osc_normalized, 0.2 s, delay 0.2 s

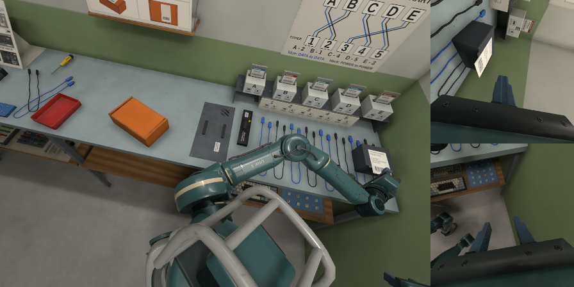R 508 -169 158, 34 20 -92, 83 -52 20, 48. L 720 112 152, 90 41 -16, 14 10 99, 0. Base. Camera -18 41 779, 22 47 -86, 95 -29 8

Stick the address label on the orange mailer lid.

[0.000, 0.000, 0.000, 0.000, 0.000, 0.000, 0.14, 0.003, -0.002, 0.001, 0.000, 0.000, 0.000, 1.00, 0.000, 0.000, 0.000]
